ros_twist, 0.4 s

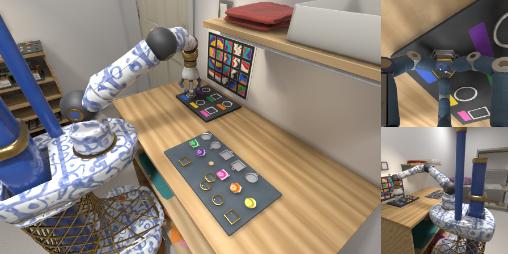R 575 116 28, 0 0 -100, 50 -87 0, 27, tips 0 -22 132, 18 10 132, -18 11 132. Base. Camera 65 -678 556, 42 66 -63, 84 -55 -2

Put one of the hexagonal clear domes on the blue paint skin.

twist: {linear: {x: 0.001, y: 0.000, z: -0.005}, angular: {x: 0.00, y: 0.00, z: 0.00}}
gripper: {position: 0.024}
thumb: {thumb_x: 0.000, thumb_y: -0.014, thumb_z: 0.007}
index: {index_x: 0.014, index_y: 0.009, index_z: 0.010}
middle: {middle_x: -0.013, middle_y: 0.007, middle_z: 0.009}
cmd_vel: {linear: {x: 0.000, y: 0.000}, angular: {z: 0.000}}
